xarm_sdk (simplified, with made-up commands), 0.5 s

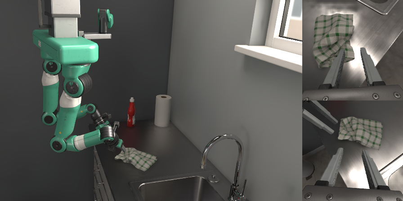R 223 -168 155, 52 53 -68, 66 -75 -8, 44. L 263 -22 103, 35 -55 -76, -85 -53 0, 36. Base. Camera -408 -1464 927, 50 80 -33, 86 -51 6
right.set_servo_cartesian([223.0, -167.9, 155.2, -173.2, -47.1, 36.1])
right.set_gripper_position(468)
left.set_servo_cartesian([262.9, -21.9, 103.0, -179.8, -40.9, -58.0])
left.set_gripper_position(380)
base.move(0.0, 0.0, 0.0)

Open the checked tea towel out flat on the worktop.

left.set_servo_cartesian([299.3, -36.4, 73.0, -179.9, -41.9, -59.8])
left.set_gripper_position(348)
